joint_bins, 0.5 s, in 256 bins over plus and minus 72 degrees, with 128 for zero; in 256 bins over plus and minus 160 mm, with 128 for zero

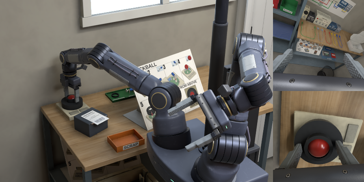R joints 55 54 -41 43 29 71 81, 260 -773 72, 0 0 -100, -30 96 0, 72. L joints 60 -33 9 105 54 75 127, 347 331 520, 84 -29 -45, -10 -91 40, 110. Torso joints 588. Base. Camera 943 1181 1172, -42 -78 -46, -88 48 0

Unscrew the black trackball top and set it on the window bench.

128 128 128 129 128 127 128 167 128 128 128 128 128 128 128 255 128 128 128 128
